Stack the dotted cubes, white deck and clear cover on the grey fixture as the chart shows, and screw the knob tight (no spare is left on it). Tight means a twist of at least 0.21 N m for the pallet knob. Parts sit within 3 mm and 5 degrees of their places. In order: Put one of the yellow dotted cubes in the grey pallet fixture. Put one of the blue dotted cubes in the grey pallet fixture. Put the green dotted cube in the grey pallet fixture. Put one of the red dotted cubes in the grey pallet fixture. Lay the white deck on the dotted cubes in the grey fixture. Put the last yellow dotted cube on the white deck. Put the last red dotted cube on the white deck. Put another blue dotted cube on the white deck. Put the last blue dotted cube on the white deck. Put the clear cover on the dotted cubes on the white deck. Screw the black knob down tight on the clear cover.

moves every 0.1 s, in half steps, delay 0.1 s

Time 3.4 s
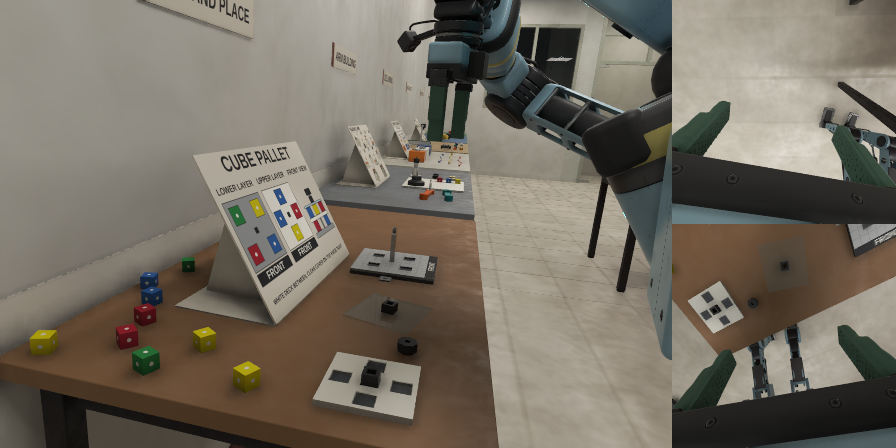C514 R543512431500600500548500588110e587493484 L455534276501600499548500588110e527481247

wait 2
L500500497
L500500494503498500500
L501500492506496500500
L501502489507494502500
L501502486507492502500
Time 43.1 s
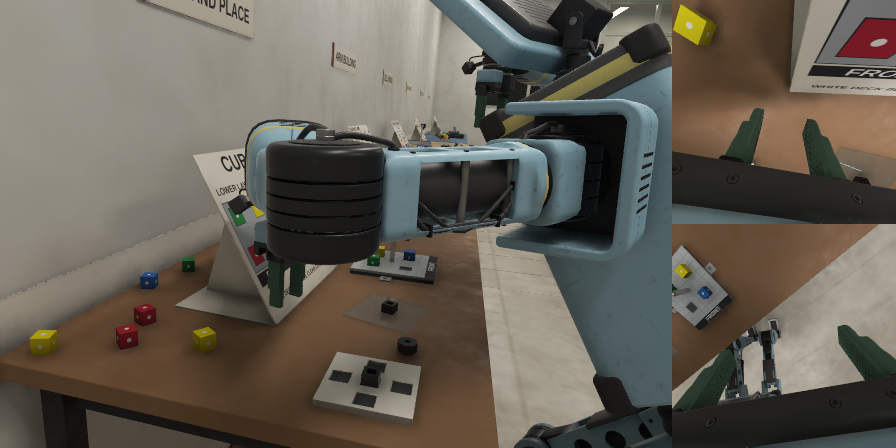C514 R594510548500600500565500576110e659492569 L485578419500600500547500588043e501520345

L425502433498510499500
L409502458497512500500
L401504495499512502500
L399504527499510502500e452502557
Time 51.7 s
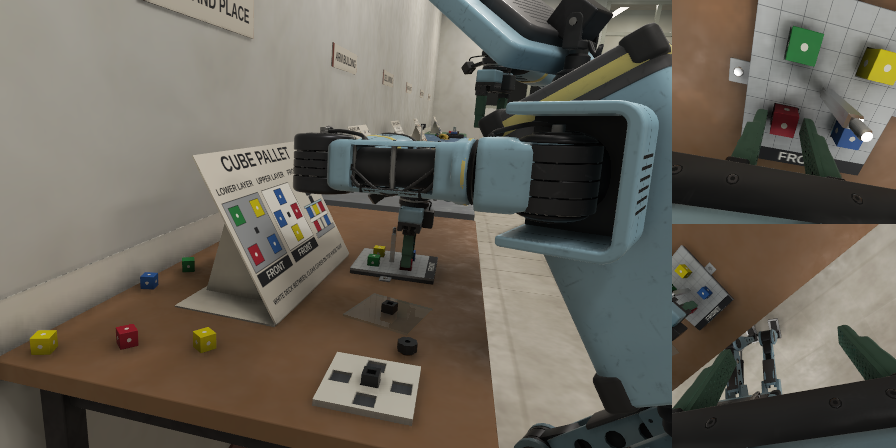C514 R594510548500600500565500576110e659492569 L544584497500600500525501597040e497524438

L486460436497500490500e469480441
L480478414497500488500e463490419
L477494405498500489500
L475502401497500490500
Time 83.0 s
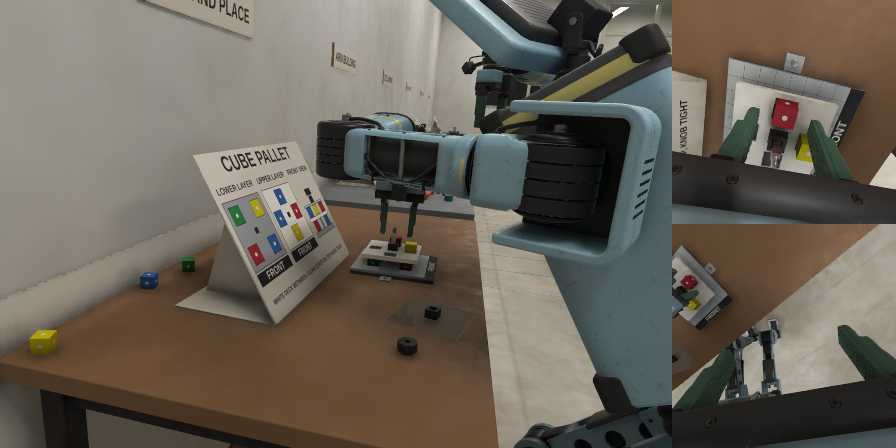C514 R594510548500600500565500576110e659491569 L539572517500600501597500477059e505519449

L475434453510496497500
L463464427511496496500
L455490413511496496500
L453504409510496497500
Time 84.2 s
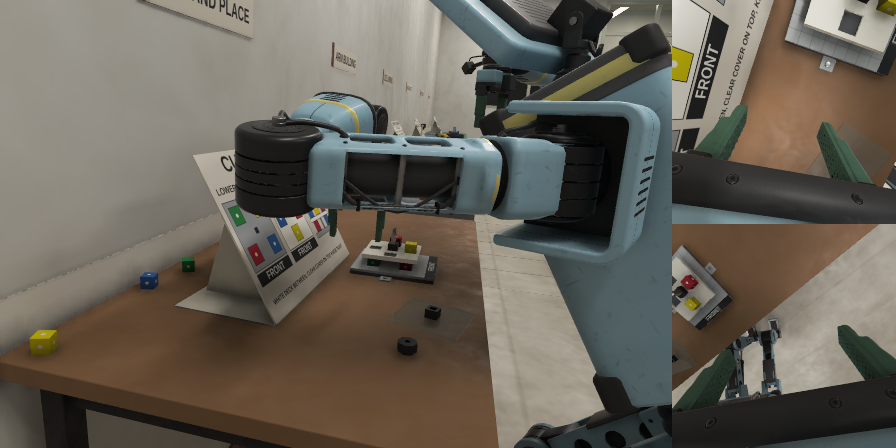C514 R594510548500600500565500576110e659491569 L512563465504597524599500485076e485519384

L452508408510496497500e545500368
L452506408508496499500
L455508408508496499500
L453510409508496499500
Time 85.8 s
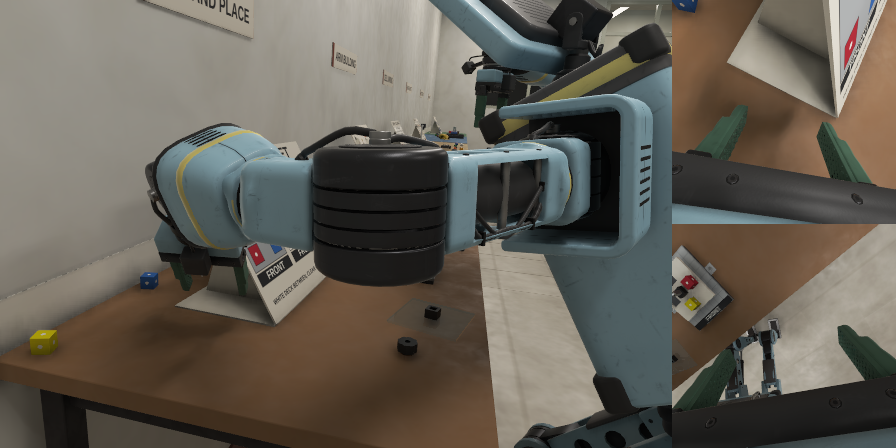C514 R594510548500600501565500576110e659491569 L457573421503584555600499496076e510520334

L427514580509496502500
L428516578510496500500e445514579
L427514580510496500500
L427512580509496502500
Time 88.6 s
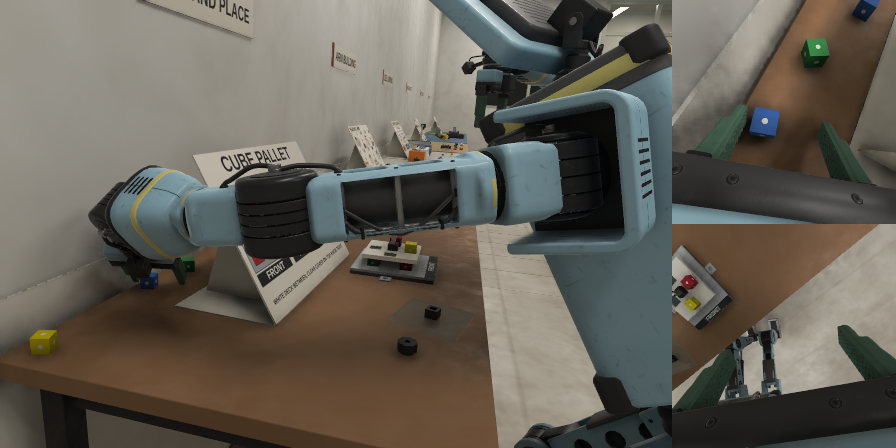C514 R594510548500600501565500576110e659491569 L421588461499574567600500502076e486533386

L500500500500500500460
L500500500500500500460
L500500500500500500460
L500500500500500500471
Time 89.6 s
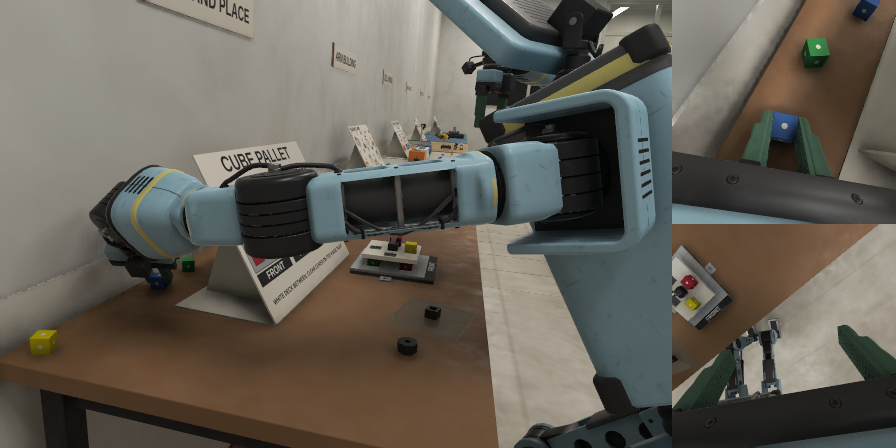C514 R594510548500600501565500576110e659491569 L421587461499574567600500502024e486533385

L513438470
L526442442
L537460418503502500500e523474400
L546480407
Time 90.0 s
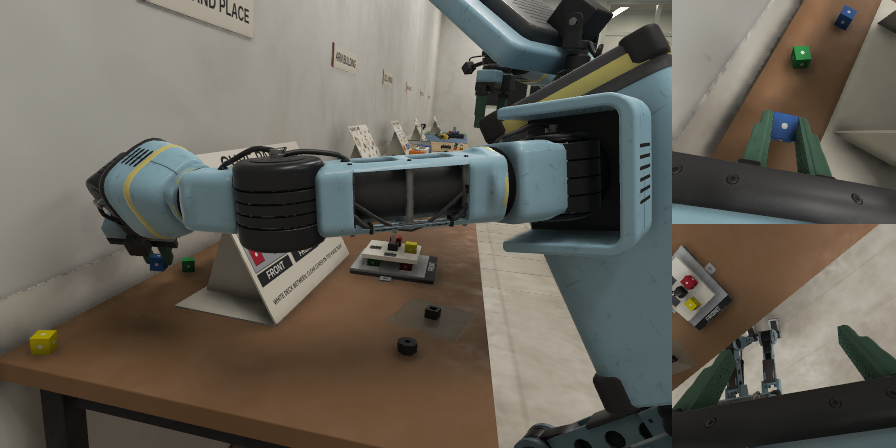C514 R594510548500600500565500576110e659491569 L425575453498574567600501502024e487527375

L551488406
L556488410498502499500
L567484418498504499500
L577480428
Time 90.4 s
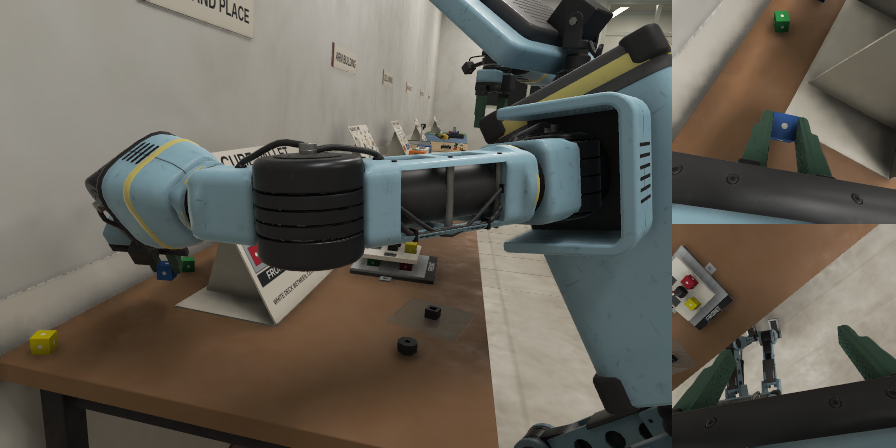C514 R594510548500600500565500576110e659491569 L437571432499574567600501501024e496524352

L586474440
L592472452501502498500
L596470460
L599470469e569486442
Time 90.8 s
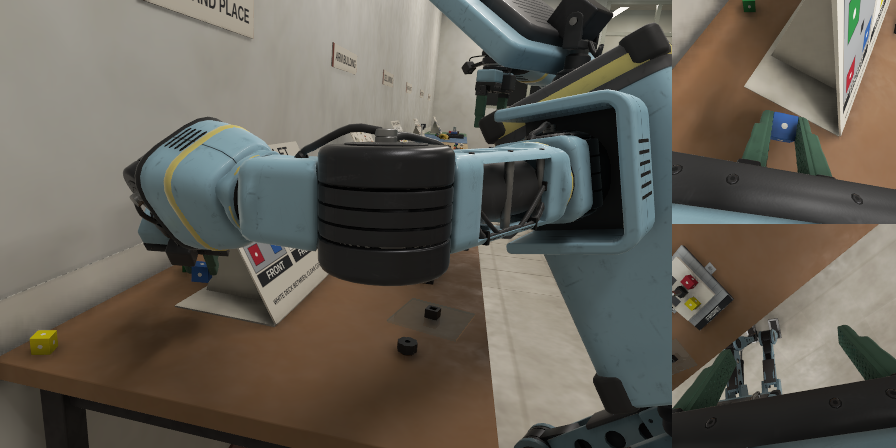C514 R594510548500600500565500576110e659491569 L456565420500574567600501500024e511519334

L597470491
L591472519501498498500
L568480556500490500500
L542490587500484500500
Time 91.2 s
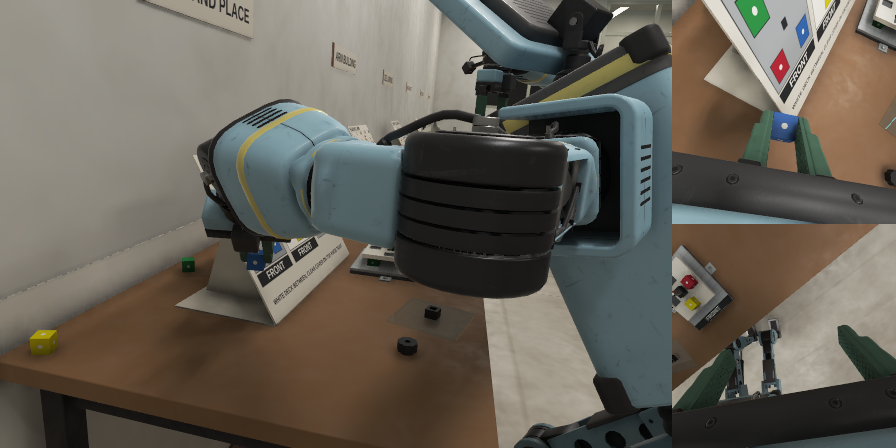C514 R594510548500600501565500576110e659491569 L476559421498574567600500502024e524516324

L524496604501482498500
L516498608501482498500
L519498605502480501500
L527500601502476501500
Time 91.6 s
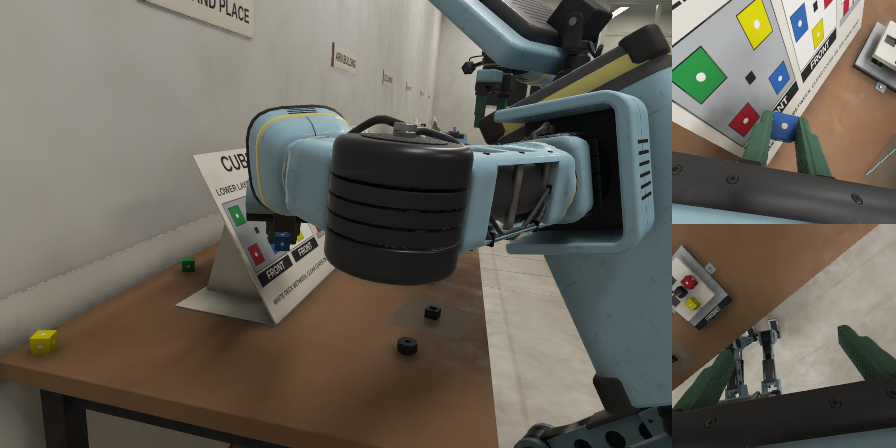C514 R594510548500600501565500576110e659491569 L482558443490574566599500515024e513518332

L537504591500472500500
L540504583500466500500e435516589
L545504579503462500500e437514606
L551502579503462500500
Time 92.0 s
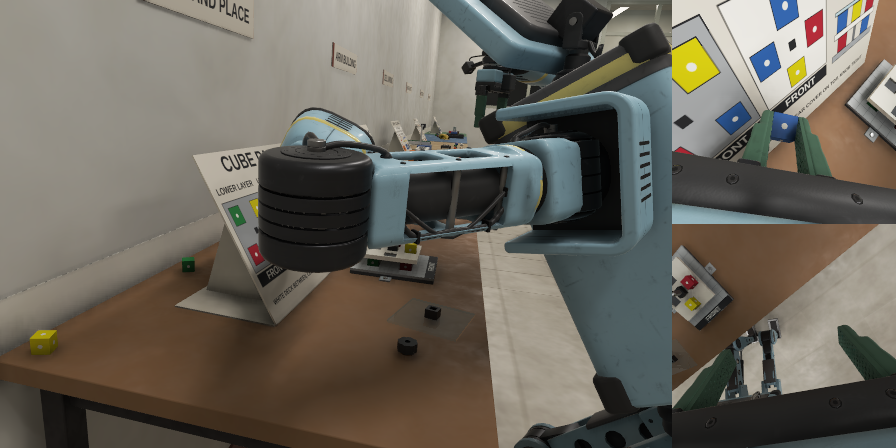C514 R594509548500600501565500576110e659491569 L490559463475575562593500537024e497523350

L555504580503460500500
L556504578502460501500
L558506576500462500500e479514677
L558506576501462498500e497510673
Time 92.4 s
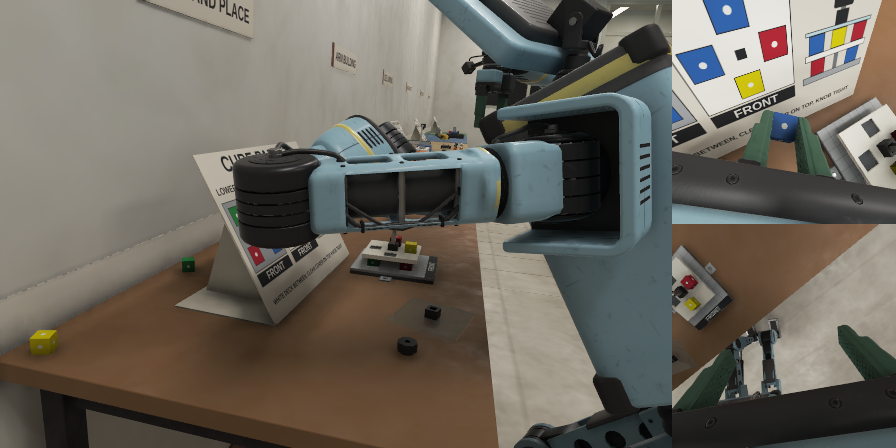C514 R594510548500600501565500576110e659491569 L503560480458574553578500562024e486528382

L559506578503462500500e518512672
L559506578502462501500e536496668
L560506576500462500500e547468653
L560508573500464500500e556448635
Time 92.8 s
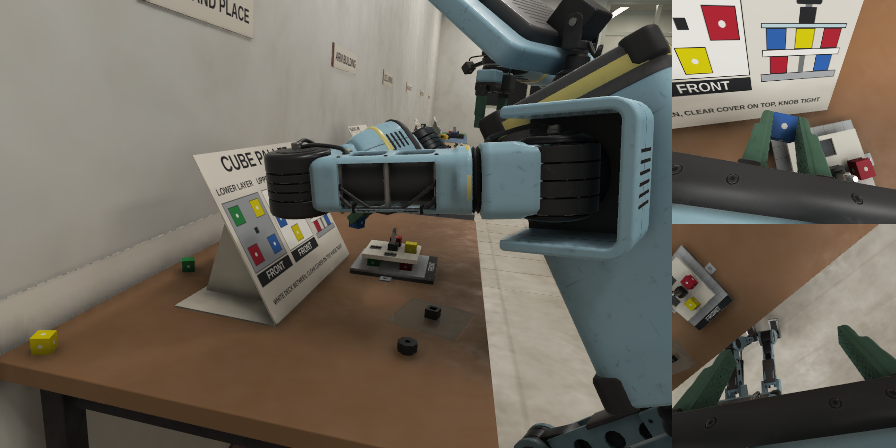C514 R594510548500600501565500576110e659491569 L515562497445574538557500582024e489529420

L552518564501464498500e563454616
L541530551501464498500e563470596
L524538531501470498500e549482565
L510540513501480498500e529490535
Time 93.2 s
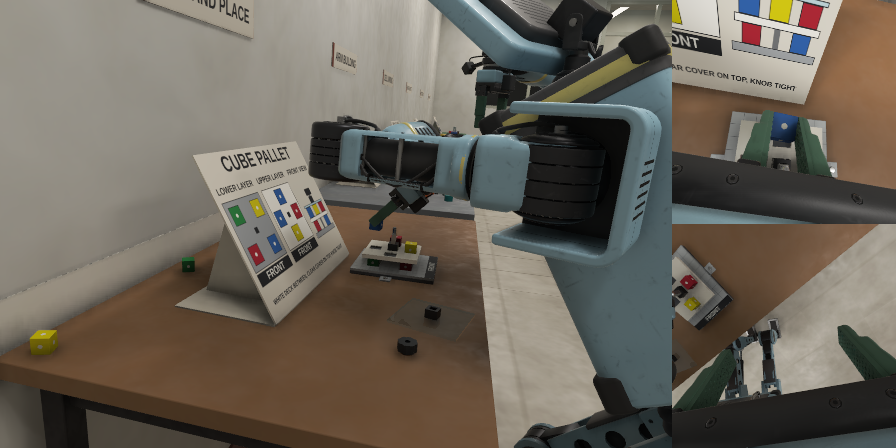C514 R594510548500600500565500576110e659492569 L525567510436574521532500595024e503520446

L502526501501490498500e512496511
hold
L500500500500500500500
hold
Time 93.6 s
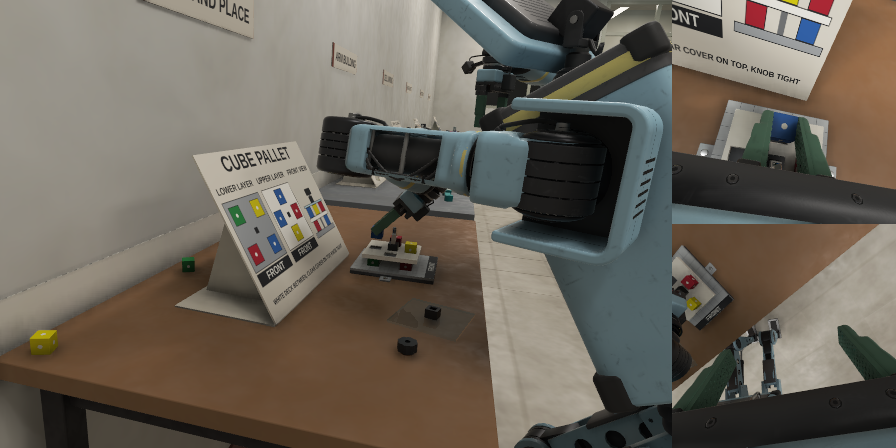C514 R594510548500600501565500576110e659491569 L526572511435574517525500597024e506518450

L500502500
L500512500e502492504
L499524502500502500500e505484506
L499522502e503484502
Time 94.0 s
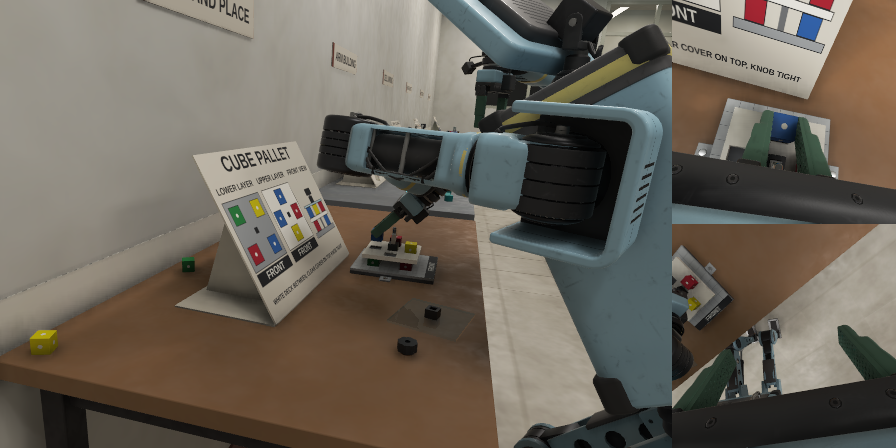C514 R594510548500600500565500576110e659492569 L526574511435574517525500597024e507518451

L500516500e505488504
L500516500e503490502
L500514500e503490502
L502510501
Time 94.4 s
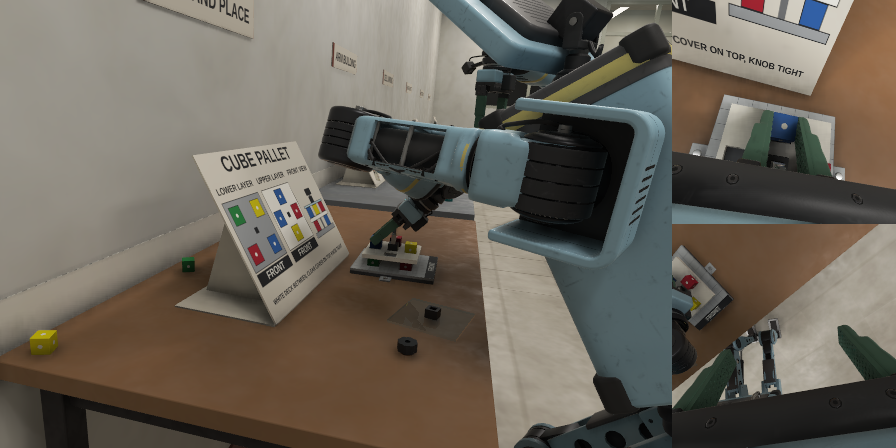C514 R594509548500600501565500576110e659491569 L526578511435574517525500597024e508515452

L500506500500500500515
L500504500500500500510
hold
hold
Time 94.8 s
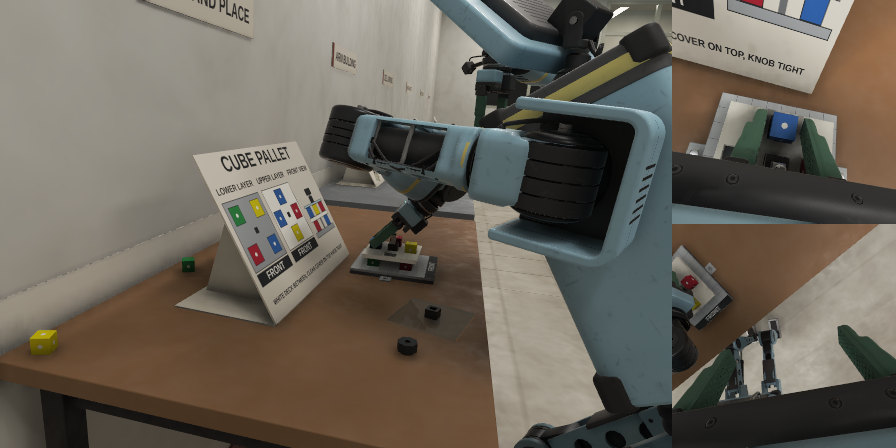C514 R594510548500600500565500576110e659491569 L526579511435574517525500597034e508515452

hold
hold
R492510507497512498460 L501476498500500500506
R483522512495524494460 L501452498500502500500e501454496
R479530514492530491460e488506503 L500442500498506496500e500434487
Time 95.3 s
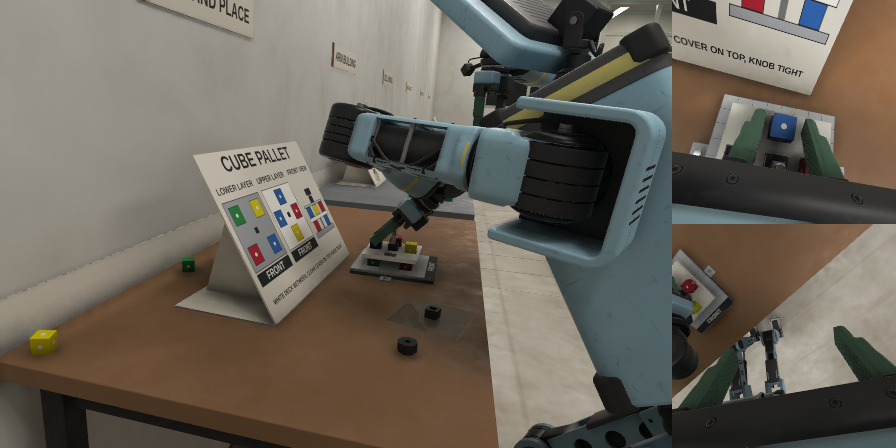C514 R593511549501600499570500572095e659492569 L526575511435574517526500597040e508514452

R478532516490534493460e485508504 L500440497496512492500e488444476
R477530517490536493470 L499450492495522486500e476464462
R477532517489536492500 L494466485494528485500e463478447
R474532518489534494500 L487480475492530484500e459488439
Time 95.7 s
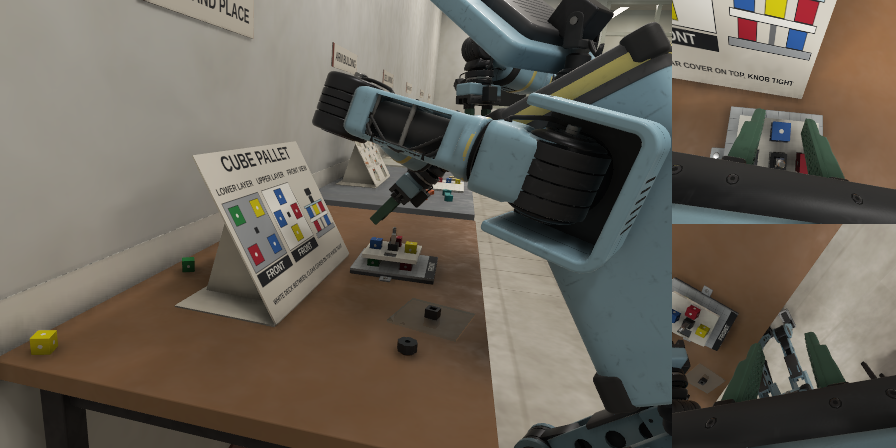C514 R588518553506599491586500551043e656493570 L526564510443579523538500593040e505502446

R474534518488534496500 L484490465489530482500
R475530516488536496500 L480494460489530484500e454512425
R475532516488536496500 L479500454489530484500
R472532517487534498500 L479502451486530485500
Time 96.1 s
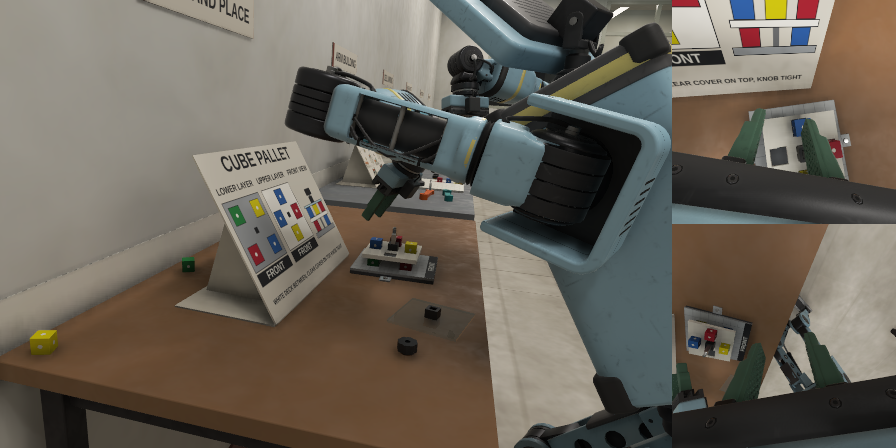C514 R582525556506598479596500526043e653496571 L522561502460587529558500581040e495502431

R474532518488536499500 L476502452486530485500
R474532518488536499500 L478502453485530486500
R472530517487534500500 L477500450486530489500
R472530517487534500500 L477500450484530488500
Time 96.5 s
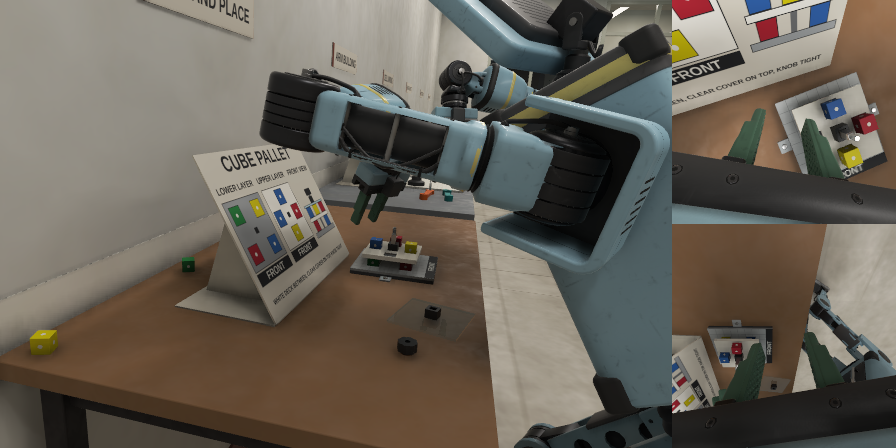C514 R576532560500595469600500499043e651500572 L517561491477593527576500565040e488504414

R472532517487536500500 L477502450484532488500e490504437
R471532518488536503500 L476502449483532489500e496498446
R473532519489536504500 L476500446482530491500e498500453
R471530521489536504500 L477498447480530493500
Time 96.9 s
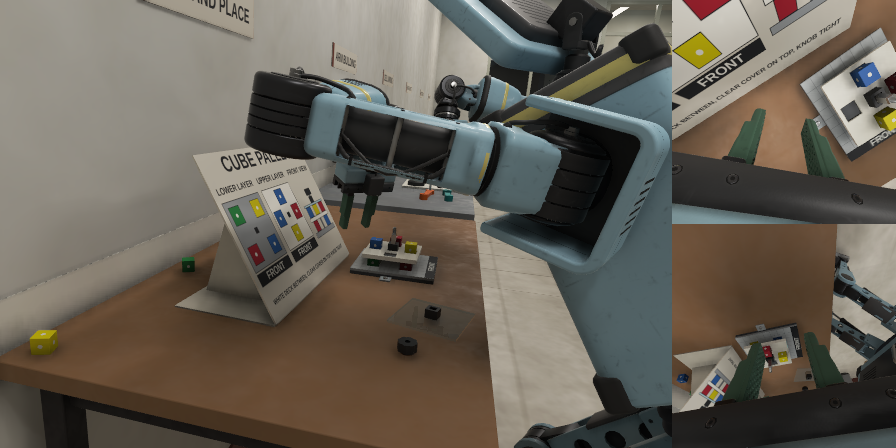C514 R569539564489592461596500472043e651504573 L512562480491598520589499545040e486505400

R470530520488536506500 L476498446480530493500
R470530520488534506500 L474500448481530495500
R470530520490534507500e509514502 L474500448481530495500
R469530521491536508500e513510500 L478500456482526497500
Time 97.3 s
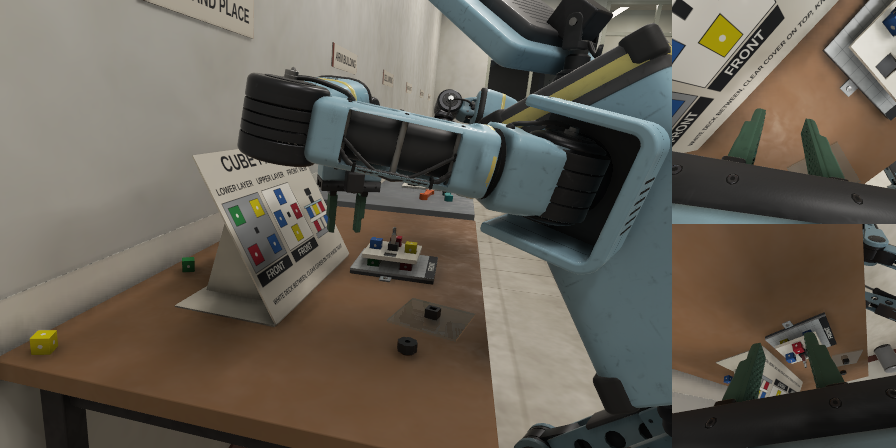C514 R563546568475587458585499448043e652509574 L507561468498600508597500523040e486507391

R470530523491536508500 L483500467486520499500
R471532521490536510500 L490500480
R470530523490536510500
R470530523493534510500 L500500500500500500500
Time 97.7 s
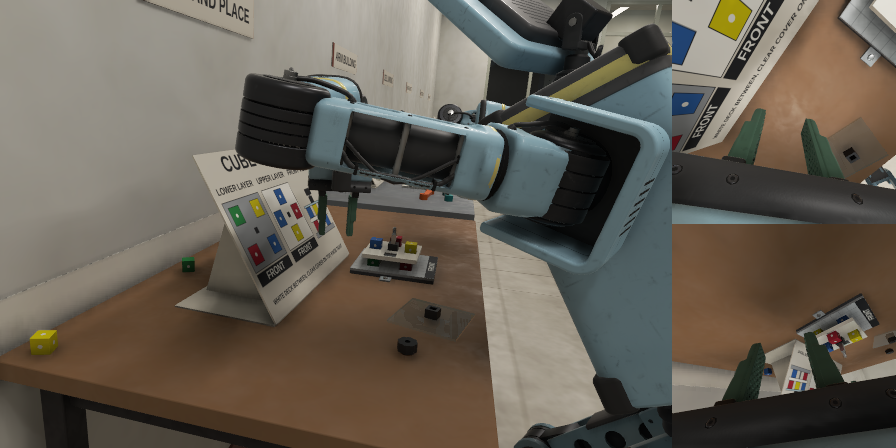C514 R556553573457582461568500426043e654512574 L504561462500600500599500511040e486507387

R469530524494536511500
R469530524493536512500
R472530524493534512500
R477526520496530509500
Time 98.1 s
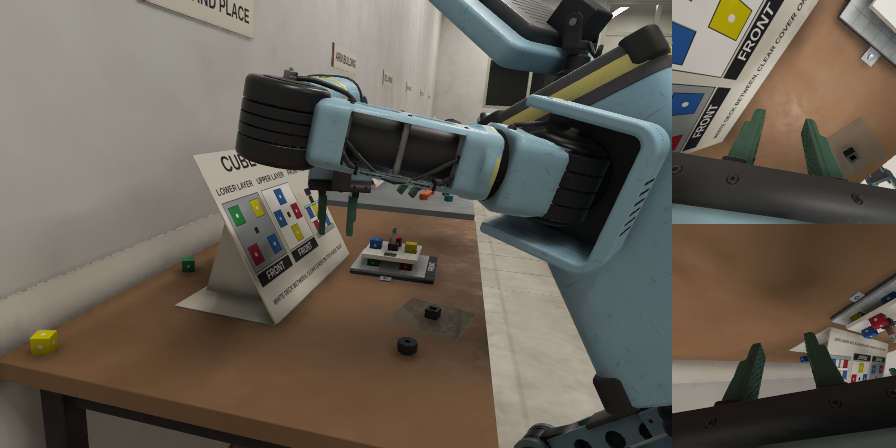C514 R549560579442575470545500411043e656516574 L504561462500600500599500511040e486507387

R481518515497524508500
R488510509
R498504503500504503500
hold
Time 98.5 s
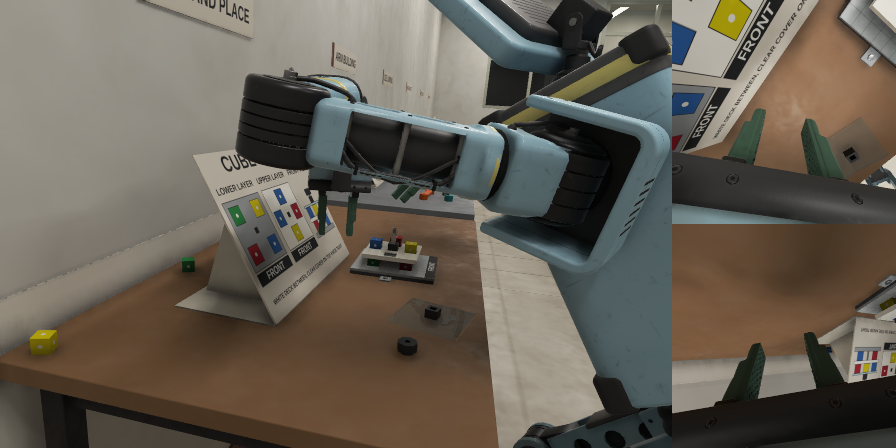C514 R546563581434572477533500405043e657518574 L504561462500600500599500511040e486507387

hold
hold
B500499502
B500496506
B501492510
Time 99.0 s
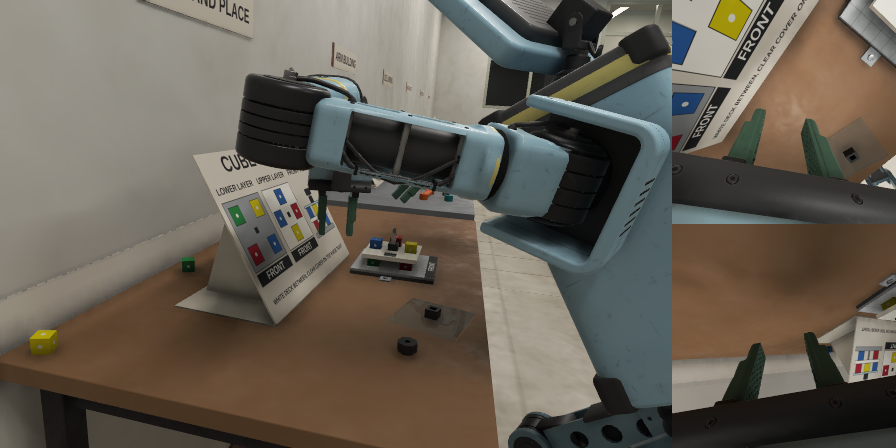C514 R546563581434572477532500405043e657518574 L504561462500600500599500511040e486507387

B501488514
B502485518
B502483522
B503480526
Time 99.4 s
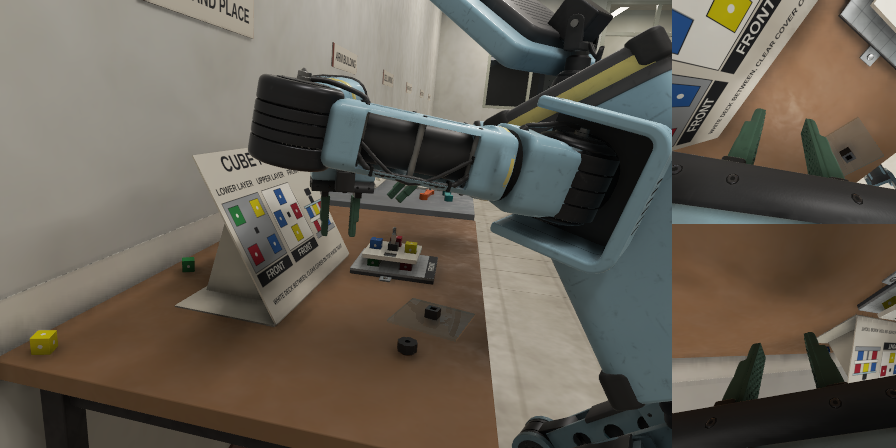C514 R542563582435572475536500407043e654518579 L505561461500600500599500515040e491507386

B503478529
B504475532
B504472535
B504470538
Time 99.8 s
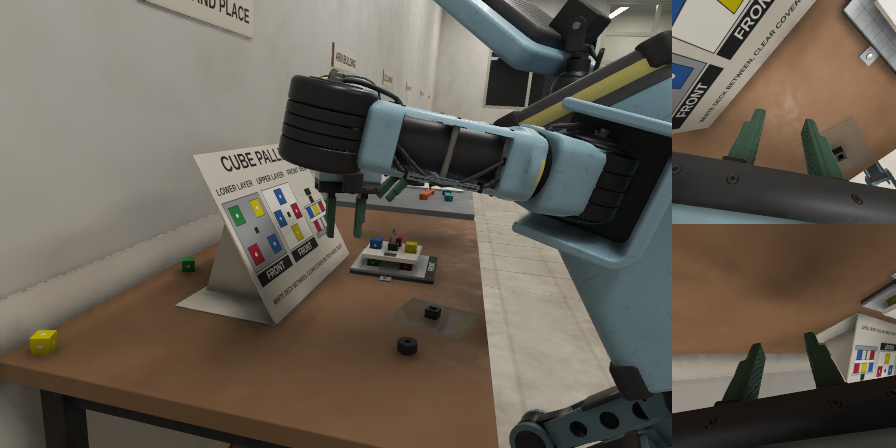C514 R534563583438572469544500410043e645518590 L508561459500600500597500524040e500507382

B505469541
B505467543
B506465544
B506464546
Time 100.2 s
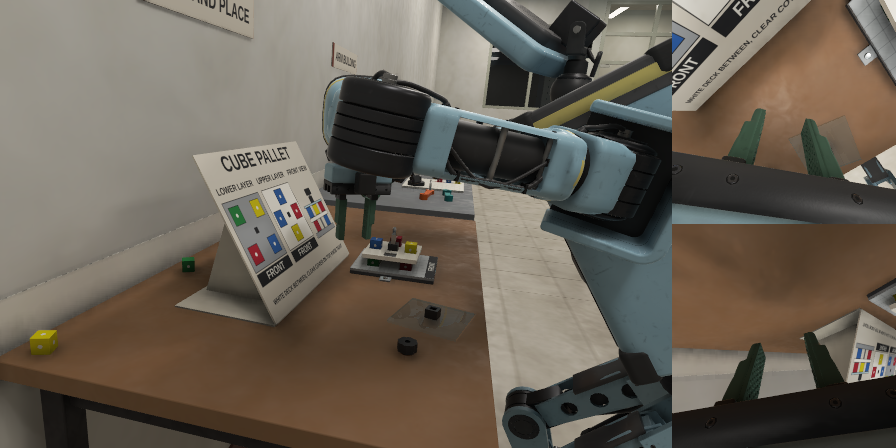C514 R523563582442572461555500417043e632518604 L512561456500600500593500536040e514507380

B506463548
B506463549
B506462549
B506462549
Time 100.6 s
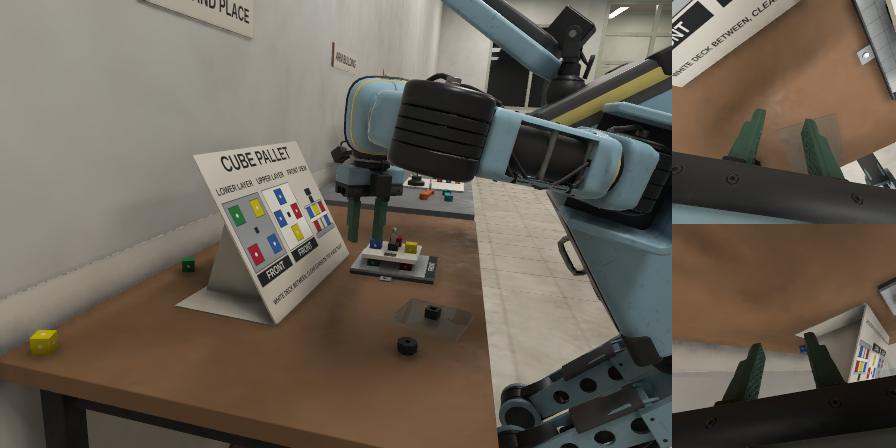C514 R510563581448572453567500426043e615518618 L518561454500600500587500549040e531507379

B506462548
B506462548
B506463548
B506464547
